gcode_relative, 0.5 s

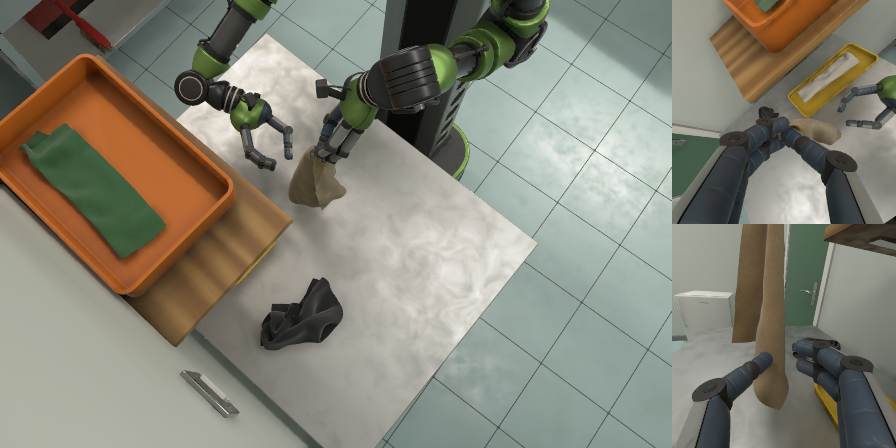R 445 -4 987, 28 96 -10, 95 -26 17, 24, tips 0 -21 145, 12 20 146, -12 20 146. L 439 122 1202, 67 -13 -73, -59 -70 -41, 0, tips 0 6 145, 12 -3 147, -12 -4 148. Base. Camera 729 413 2141, -21 -19 -96, -66 75 0

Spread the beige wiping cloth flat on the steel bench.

T1 G91 G1 X0.0 Y0.0 Z0.0 A0.0 B0.0 C0.0 S24.1
